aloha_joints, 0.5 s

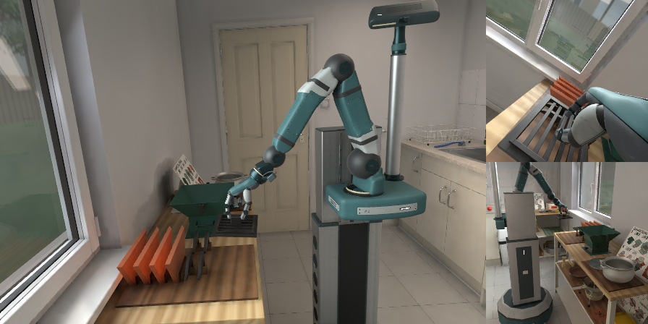R joints 85 10 136 -10 15, 124 -462 250, 17 -11 -98, -12 -99 9, 13, tips 15 33 124, 14 77 125, 7 44 63. Torso joints 704. Base. Camera 1097 -473 668, -97 4 -23, 5 100 -6
[1.483, 0.183, 2.370, -0.169, 0.262, 0.14, 0.015, 0.033, 0.124, 0.014, 0.077, 0.125, 0.007, 0.044, 0.063, 0.704, 0.000, 0.000, 0.000]

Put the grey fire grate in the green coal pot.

[1.480, 0.175, 2.371, -0.166, 0.263, 0.00, 0.018, 0.059, 0.114, 0.018, 0.051, 0.119, 0.007, 0.044, 0.063, 0.705, -0.064, -0.003, 0.102]
